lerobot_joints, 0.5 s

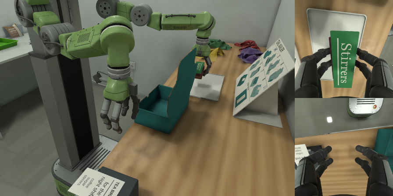R joints 13 -25 79 54 53 -138 -51, 458 -288 942, 0 0 -100, -1 100 0, 60, tips 19 -38 147, 18 38 147, -18 38 147, -18 -38 146. L joints 16 -7 76 25 38 -114 31, 524 322 892, 1 0 -100, -99 -16 -1, 52, tips 18 34 146, 18 -34 146, -18 -34 146, -18 34 146. Torso joints 769. Base. Camera 757 -690 1317, -40 76 -51, 88 48 2
{"right_j1.pos": 13.4, "right_j2.pos": -25.3, "right_j3.pos": 79.4, "right_j4.pos": 54.0, "right_j5.pos": 52.6, "right_j6.pos": -138.3, "right_j7.pos": -51.0, "right_grip.pos": 47, "right_thumb_x.pos": 18.5, "right_thumb_y.pos": -38.0, "right_thumb_z.pos": 146.5, "right_index_x.pos": 18.4, "right_index_y.pos": 37.9, "right_index_z.pos": 146.6, "right_middle_x.pos": -18.4, "right_middle_y.pos": 38.5, "right_middle_z.pos": 146.7, "right_ring_x.pos": -18.4, "right_ring_y.pos": -38.3, "right_ring_z.pos": 146.4, "left_j1.pos": 15.8, "left_j2.pos": -6.8, "left_j3.pos": 75.8, "left_j4.pos": 24.8, "left_j5.pos": 37.7, "left_j6.pos": -114.0, "left_j7.pos": 30.8, "left_grip.pos": 41, "left_thumb_x.pos": 18.4, "left_thumb_y.pos": 34.3, "left_thumb_z.pos": 146.2, "left_index_x.pos": 18.4, "left_index_y.pos": -34.0, "left_index_z.pos": 146.1, "left_middle_x.pos": -18.4, "left_middle_y.pos": -34.0, "left_middle_z.pos": 146.2, "left_ring_x.pos": -18.4, "left_ring_y.pos": 34.2, "left_ring_z.pos": 146.3, "t1.pos": 768.6, "forward.pos": 0.0, "left.pos": 0.0, "turn_left.pos": 0.0}

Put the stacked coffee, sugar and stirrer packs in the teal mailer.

{"right_j1.pos": 13.4, "right_j2.pos": -25.2, "right_j3.pos": 80.1, "right_j4.pos": 53.7, "right_j5.pos": 53.1, "right_j6.pos": -139.0, "right_j7.pos": -50.5, "right_grip.pos": 47, "right_thumb_x.pos": 18.5, "right_thumb_y.pos": -38.3, "right_thumb_z.pos": 146.5, "right_index_x.pos": 18.4, "right_index_y.pos": 38.2, "right_index_z.pos": 146.6, "right_middle_x.pos": -18.4, "right_middle_y.pos": 38.6, "right_middle_z.pos": 146.6, "right_ring_x.pos": -18.4, "right_ring_y.pos": -38.3, "right_ring_z.pos": 146.5, "left_j1.pos": 7.8, "left_j2.pos": -28.6, "left_j3.pos": 91.8, "left_j4.pos": 35.6, "left_j5.pos": 42.6, "left_j6.pos": -122.4, "left_j7.pos": 41.4, "left_grip.pos": 30, "left_thumb_x.pos": 18.4, "left_thumb_y.pos": 24.7, "left_thumb_z.pos": 144.4, "left_index_x.pos": 18.4, "left_index_y.pos": -20.0, "left_index_z.pos": 143.4, "left_middle_x.pos": -18.4, "left_middle_y.pos": -20.0, "left_middle_z.pos": 143.6, "left_ring_x.pos": -18.4, "left_ring_y.pos": 19.3, "left_ring_z.pos": 143.7, "t1.pos": 764.7, "forward.pos": 0.0, "left.pos": 0.0, "turn_left.pos": 0.0}
